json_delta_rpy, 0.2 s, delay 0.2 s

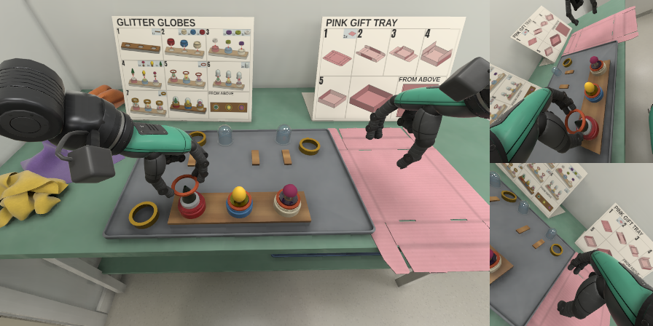R 452 -261 165, 0 1 -100, 98 19 0, 61, tips 15 9 124, 24 85 125, 6 85 126, -10 40 66, -21 39 59. L 405 110 119, -4 -3 -100, -65 76 1, 42, tips 15 -19 124, 24 -76 125, 6 -75 125, -10 -42 56, -22 -41 51. Base. Head 0 35. Camera 179 -1 417, 68 0 -74, 0 -100 0

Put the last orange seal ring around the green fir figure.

{"left": {"position": {"x": 0.4, "y": 0.5, "z": -16.3}, "rotation": {"roll": -1.2, "pitch": 0.9, "yaw": 0.1}, "grip": 0.29}}
